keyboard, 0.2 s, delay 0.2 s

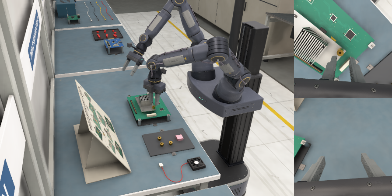R -118 792 1626, -50 77 -40, -63 0 78, 78. L 39 805 1291, 0 100 0, 77 0 -64, 27. Base. Camera 908, 0 52 86, 100 0 0

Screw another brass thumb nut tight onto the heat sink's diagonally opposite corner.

L> d5 s38 q23 z7
